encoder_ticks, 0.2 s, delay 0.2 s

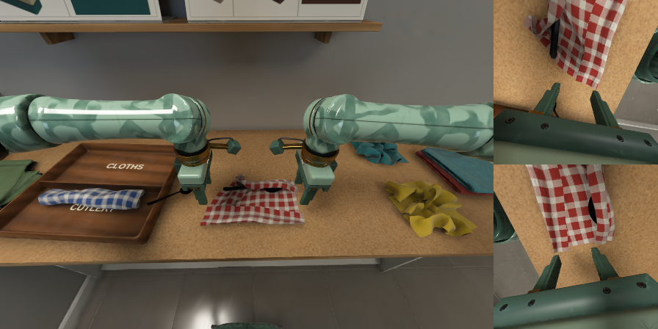R joints 108 40 -95 118 125 -105 20, 449 -146 908, 1 0 -100, 100 0 1, 55. L joints 109 33 -96 114 126 -103 23, 450 111 907, 0 0 -100, -100 0 0, 55. Torso joints 232. Base. Head 0 46. Camera 194 0 1267, 70 0 -72, 0 -100 0
3276,2505,970,3388,3475,857,2281,55,3292,2427,951,3350,3482,875,2309,55,232,0,0,2048,2048,2569

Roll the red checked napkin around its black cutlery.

3279,2459,983,3269,3497,837,2217,58,3294,2376,964,3222,3511,852,2245,59,232,0,0,2048,2049,2568
